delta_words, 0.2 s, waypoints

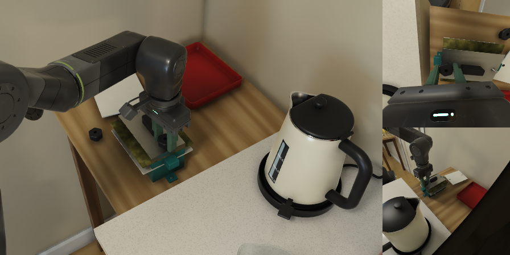R -37 723 632, 0 100 0, -70 0 71, 33. Camera 838, 2 73 68, 100 -3 0

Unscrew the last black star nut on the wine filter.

R right 0 ccw 29 close 8
